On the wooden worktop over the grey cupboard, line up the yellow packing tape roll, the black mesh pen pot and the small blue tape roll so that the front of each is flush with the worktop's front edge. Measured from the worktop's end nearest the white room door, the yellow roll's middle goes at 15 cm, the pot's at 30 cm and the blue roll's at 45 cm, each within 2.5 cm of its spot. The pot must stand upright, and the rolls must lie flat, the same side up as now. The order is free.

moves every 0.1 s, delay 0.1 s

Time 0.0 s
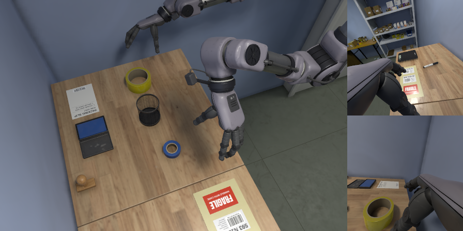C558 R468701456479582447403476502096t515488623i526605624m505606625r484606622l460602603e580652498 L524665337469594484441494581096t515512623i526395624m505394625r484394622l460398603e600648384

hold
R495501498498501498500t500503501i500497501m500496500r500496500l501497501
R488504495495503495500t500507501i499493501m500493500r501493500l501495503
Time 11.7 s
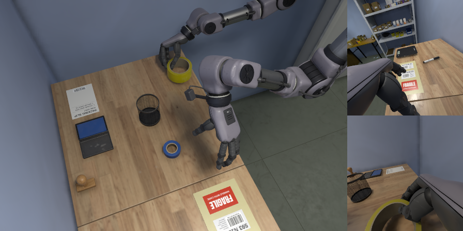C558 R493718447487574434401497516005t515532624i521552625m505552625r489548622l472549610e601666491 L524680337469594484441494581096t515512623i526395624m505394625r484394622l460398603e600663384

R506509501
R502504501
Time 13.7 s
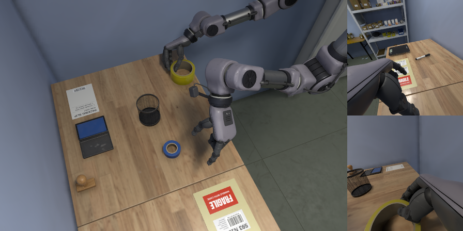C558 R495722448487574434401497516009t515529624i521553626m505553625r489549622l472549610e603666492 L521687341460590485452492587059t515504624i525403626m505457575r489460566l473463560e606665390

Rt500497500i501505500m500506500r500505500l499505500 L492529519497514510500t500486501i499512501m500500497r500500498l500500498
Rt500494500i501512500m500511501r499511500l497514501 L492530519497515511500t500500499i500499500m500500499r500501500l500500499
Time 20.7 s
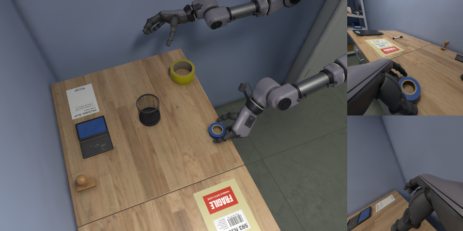C558 R481689457449550430415481549092t515494624i525600625m505600626r484600622l461597606e606666492 L541726377434574514513493599052t515499625i525408626m505456568r489459561l473462555e652663410

R488498483503492508500e479504513 L514485498m500501504
R492500486503491505500 L514485499
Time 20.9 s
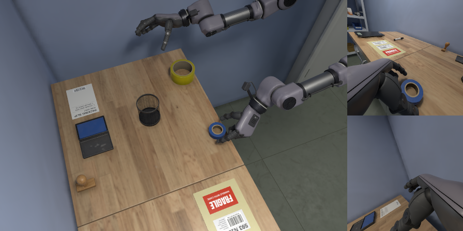C558 R476687451447547429415471545096t515490624i526604625m505604625r484603622l461600604e601667492 L543723376434574514513493599056t515502625i525406626m505456571r489460564l473462558e656662409

R490498485503491505500 L516482496m500500501
R489499481504488506500 L522476494
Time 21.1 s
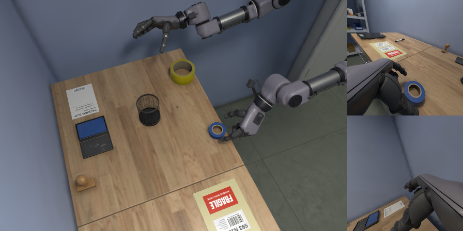C558 R475687448450546427414467538096t515490623i526603625m505604625r484604622l461600604e597667494 L547720376434574514513493599055t515502625i525406626m505457574r489460566l473463559e660660409

R488500477506485506500 L527471493
R489501475506483504500 L526470494
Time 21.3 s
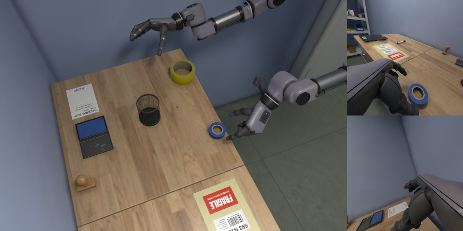C558 R473687443455546424412462529096t515490623i526603625m505604625r484604622l461600604e592668495 L551715374434574514513493599056t515502625i525406626m505457574r489460566l473463559e665658407

R490502474506482502500 L523473495
R493503475507483500500 L517481496
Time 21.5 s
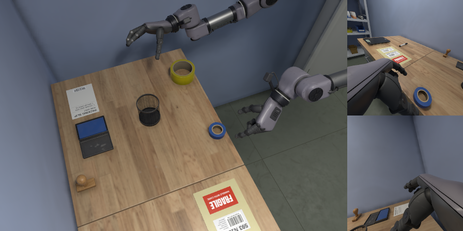C558 R471687437463549421411458516096t515490623i526603625m505604625r484604622l461600604e585668496 L557708373434574514513493599056t515502625i525406626m505456574r489460566l473463559e673655403

R494503474507483498500 L512487497
R495504474507484496500 L506493499
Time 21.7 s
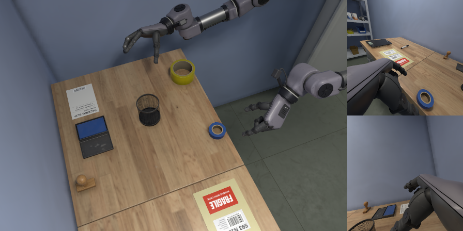C558 R469688431473553419410457502096t515490623i526603625m505604625r484604622l461600604e578667497 L562703372434574514513493599056t515502625i525406626m505456574r489460566l473463559e677652400

R496505473508484494500
R499506473509485491500
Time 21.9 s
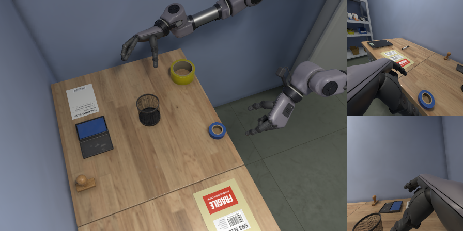C558 R469689425485557420409460489096t515490623i526603625m505604625r484604622l461600604e571666497 L563701372434574514513493599056t515502625i525406626m505456574r489460566l473463559e679651398

R500506473509488490500
R500506473509489489500
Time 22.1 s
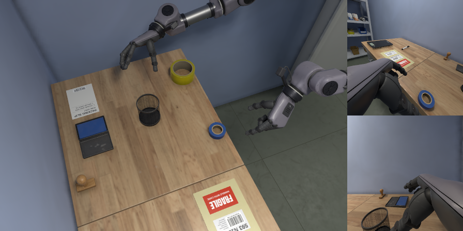C558 R469691421494562421409464479096t515490623i526603625m505604625r484604622l461600604e564665495 L563701372434574514513493599056t515502625i525406626m505456574r489460566l473463559e679651398

R501506475509491488500
R501505481508494490500
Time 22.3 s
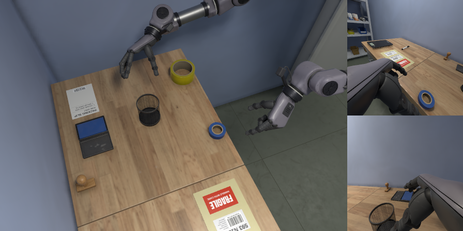C558 R470693413510568427409477466096t515490623i526603625m505604625r484604622l461600604e558663492 L563701372434574514513493599056t515502625i525406626m505456574r489460566l473463559e679651398

R502504486507496492500
R501502491505497495500
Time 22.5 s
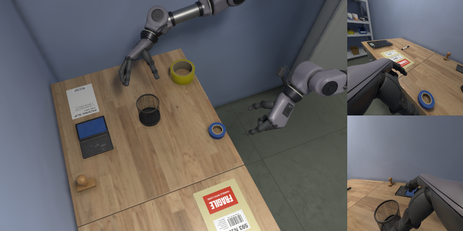C558 R471694409519571432409486461096t515490623i526603625m505604625r484604622l461600604e554661489 L563701372434574514513493599056t515502625i525406626m505456574r489460566l473463559e679651398

R500500495503499497500
R500501498
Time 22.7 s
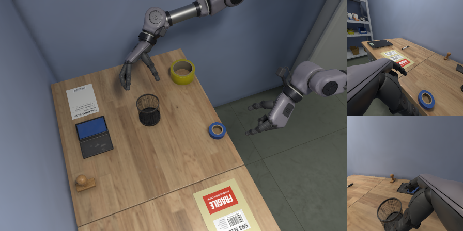C558 R471695407523573436410492458096t515490623i526603625m505604625r484604622l461600604e551659487 L563701372434574514513493599056t515502625i525406626m505456574r489460566l473463559e679651398

hold
hold
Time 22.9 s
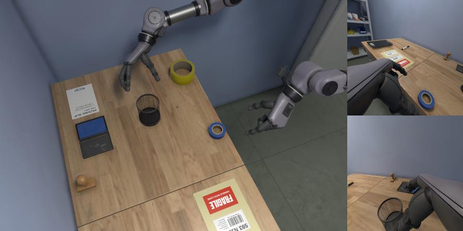C558 R471695407524574437409494458096t515490623i526603625m505604625r484604622l461600604e551659486 L563701372434574514513493599056t515502625i525406626m505456574r489460566l473463559e679651398

R502506494
R505514487
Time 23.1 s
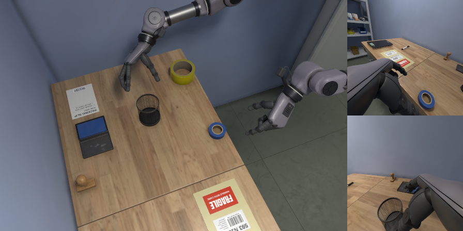C558 R471695406524574437409494458096t515490623i526603625m505604625r484604622l461600604e551659486 L563701372434574514513493599056t515502625i525406626m505456574r489460566l473463559e679651398

R508521480
R508526478
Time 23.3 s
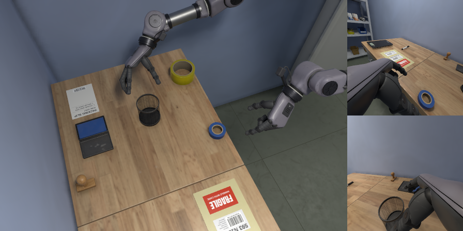C558 R472698404524574437410494458096t515490623i526603625m505604625r484604622l461600604e551659484 L563701372434574514513493599056t515502625i525406626m505456574r489460566l473463559e679651398

R508524479
R507520483
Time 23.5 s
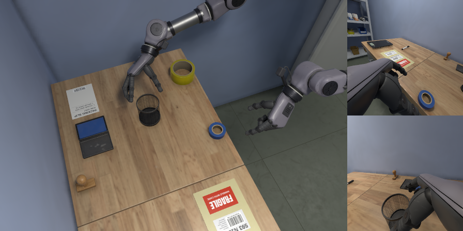C558 R474704399524574437410494458096t515490623i526603625m505604625r484604622l461600604e551658480 L563701372434574514513493599056t515502625i525406626m505456574r489460566l473463559e679651398

R505515488
R502508492
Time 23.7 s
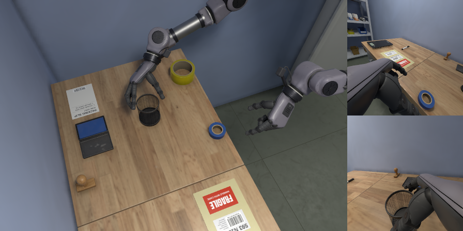C558 R476708395524573437410494458096t515490623i526603625m505604625r484604622l461600604e551657477 L563701372434574514513493599056t515502625i525406626m505456574r489460566l473463559e679651398

R501504496
hold
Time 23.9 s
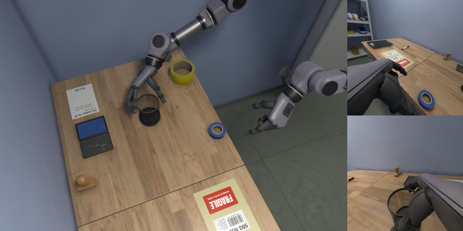C558 R476710393524574437410493458096t515490623i526603625m505604625r484604622l461600604e551657476 L563701372434574514513493599056t515502625i525406626m505456574r489460566l473463559e679651398

hold
Rt500505501i500499500m500499500r500499500l500499501
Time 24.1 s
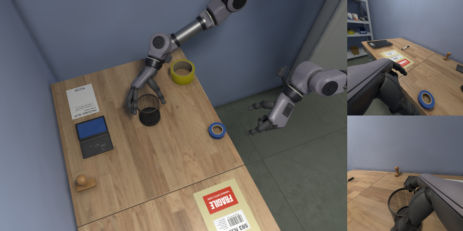C558 R476711393524574437409493458096t515490623i526603625m505604625r484604622l461600604e551657475 L563701372434574514513493599056t515502625i525406626m505456574r489460566l473463559e679651398

Rt500508501i500495500m500495500r500496500l501496502
Rt500511501i499492500m500492500r501492500l501494503
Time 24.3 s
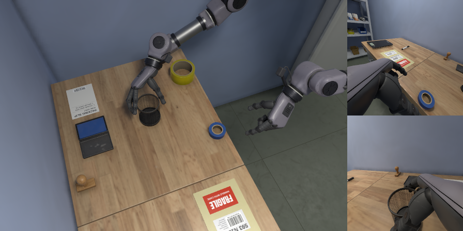C558 R476711393524574437409493458096t515492624i526602625m505604625r484603622l461599605e551657475 L563701372434574514513493599056t515502625i525406626m505456574r489460566l473463559e679651398

Rt500511500i499491500m500489500r501490500l502493503
Rt500505500i499490500m500489500r501489500l502492503
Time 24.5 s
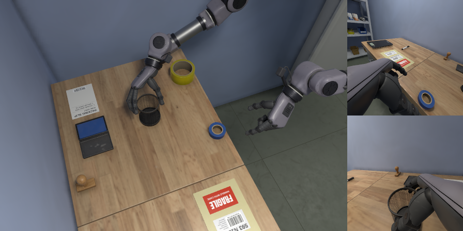C558 R476711393524574437409493458086t515498625i525598626m505600625r484600622l461597606e551657475 L563701372434574514513493599056t515502625i525406626m505456574r489460566l473463559e679651398

Rt500500499i500495500m500495500r500496500l501497501
Rt500506500i500499500m500500499r500496500l500498501
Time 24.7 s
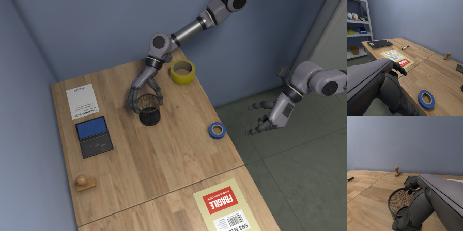C558 R476711393524574437409493458076t515501624i525591625m505592625r485591622l463591608e551657475 L563701372434574514513493599056t515502625i525406626m505456574r489460566l473463559e679651398

Rt501518500i500497501m500499500r500497500l500498501
Rt502528499i499492501m500496500
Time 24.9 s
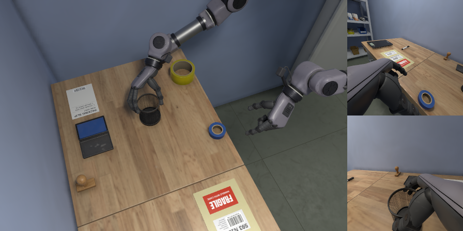C558 R476711393524574437409493458076t515501624i525591625m505592625r485591622l463591608e551657475 L563701372434574514513493599056t515502625i525406626m505456574r489460566l473463559e679651398

Rt502528498i499487501m500492500
Rt502527497i499484500m500490499r500497500
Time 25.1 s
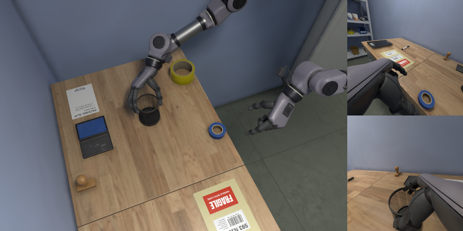C558 R476711393524574437409493458073t515505624i525593625m505594625r485589622l463589609e551657475 L563701372434574514513493599056t515502625i525406626m505456574r489460566l473463559e679651398

Rr500496500l500498500
hold
Rm500491500
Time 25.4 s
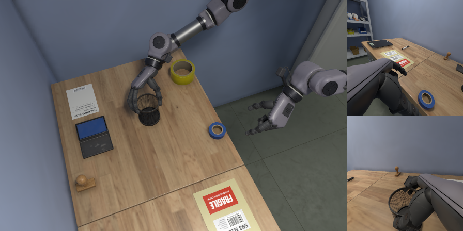C558 R476711393524574437409493458072t515505624i525591625m505593625r485589622l463588610e551657475 L563701372434574514513493599056t515502625i525406626m505456574r489460566l473463559e679651398

Rt502526498i499488501
R501499501t501523499i499489501m500492500
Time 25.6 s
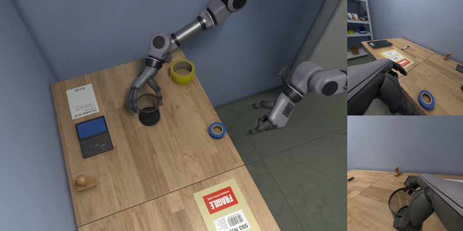C558 R476711393524574437409493458072t515505624i524591625m505593625r486588622l464586609e551657475 L563701372434574514513493599056t515502625i525406626m505456574r489460566l473463559e679651398

R505491502t501522499i499490501m500493500
R512483504500499500500
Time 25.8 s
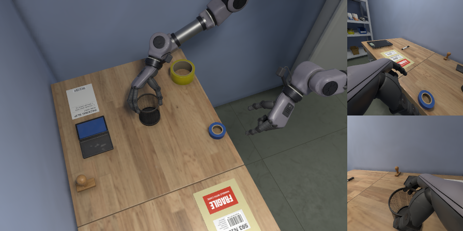C558 R477710393524574437410494458072t514505624i525591625m505593625r486588622l464586609e551657476 L563701372434574514513493599056t515502625i525406626m505456574r489460566l473463559e679651398

R525482509500498500500t502526498i499488500m500492500
R536486514499496500500t503528498i499487501m500491500
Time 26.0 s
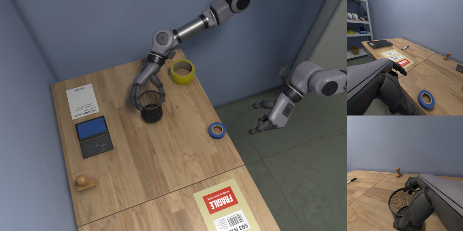C558 R480706394524574437410493457073t514505624i525591625m505593625r486588622l464586609e555659477 L563701372434574514513493599056t515502625i525406626m505456574r489460566l473463559e679651398

R544492517499494500500i499487500
R546498517500493500500
